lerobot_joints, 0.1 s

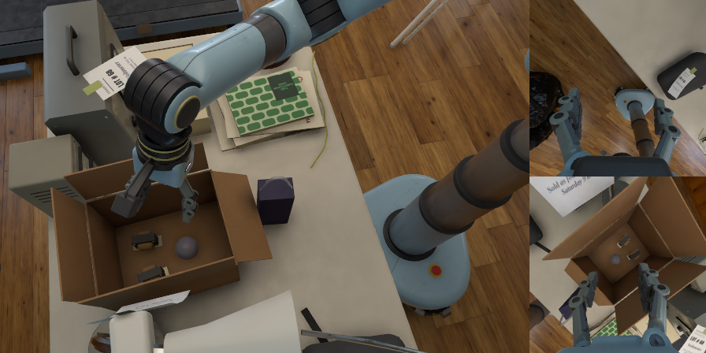R joints 26 41 84 40 -94 163, 528 -512 299, 29 -2 -96, 22 -97 8, 65. L joints 52 0 60 0 -112 0, 614 241 318, 0 0 -100, 0 -100 0, 104. Torso joints 586. Camera 630 -284 891, -36 -19 -91, -53 85 3
{"right_j1.pos": 25.7, "right_j2.pos": 41.2, "right_j3.pos": 84.2, "right_j4.pos": 39.8, "right_j5.pos": -94.3, "right_j6.pos": 162.8, "right_grip.pos": 63, "left_j1.pos": 51.7, "left_j2.pos": 0.0, "left_j3.pos": 60.4, "left_j4.pos": 0.0, "left_j5.pos": -111.8, "left_j6.pos": 0.0, "left_grip.pos": 100, "t1.pos": 585.8}

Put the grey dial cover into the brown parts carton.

{"right_j1.pos": 26.8, "right_j2.pos": 43.9, "right_j3.pos": 87.9, "right_j4.pos": 43.1, "right_j5.pos": -97.4, "right_j6.pos": 161.6, "right_grip.pos": 63, "left_j1.pos": 51.6, "left_j2.pos": -0.1, "left_j3.pos": 60.5, "left_j4.pos": 0.0, "left_j5.pos": -111.9, "left_j6.pos": 0.1, "left_grip.pos": 100, "t1.pos": 585.7}
